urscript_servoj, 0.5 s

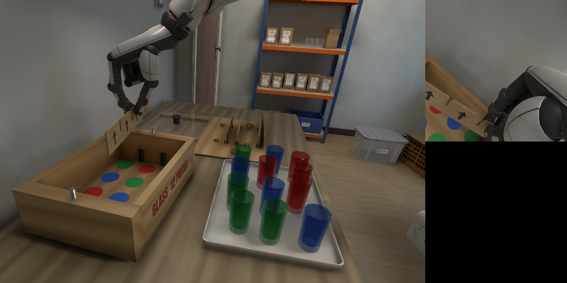R joints 28 36 69 13 45 -49, 786 -299 188, 8 0 -100, 99 -9 8, 0, tips 22 57 176, 33 76 178, 9 77 177, -15 60 80, -31 59 72. Torso joints 475. Base. Camera 626 284 376, -5 -91 -42, -100 3 6
servoj([0.4929, 0.6352, 1.1966, 0.2288, 0.7848, -0.8581])
rq_move(255)
set_thumb([0.022, 0.057, 0.176])
set_index([0.033, 0.076, 0.178])
set_middle([0.009, 0.077, 0.177])
set_ring([-0.015, 0.060, 0.080])
set_little([-0.031, 0.059, 0.072])
set_torso([0.475])
set_base([0.000, 0.000, 0.0000])

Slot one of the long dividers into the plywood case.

servoj([0.3967, 0.6821, 1.1582, 0.1836, 0.7424, -0.7373])
set_thumb([0.023, 0.071, 0.171])
set_index([0.032, 0.069, 0.175])
set_middle([0.009, 0.071, 0.175])
set_ring([-0.015, 0.061, 0.079])
set_little([-0.030, 0.059, 0.072])
set_base([0.000, 0.000, 0.0001])
